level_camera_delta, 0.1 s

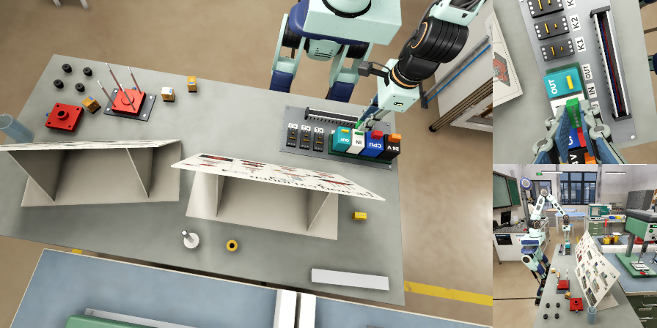R 356 639 399, -2 100 0, 15 0 99, 15. Base. Camera 778, 5 92 39, 100 -5 0

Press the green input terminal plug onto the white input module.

R508515499500501499485 B500500500
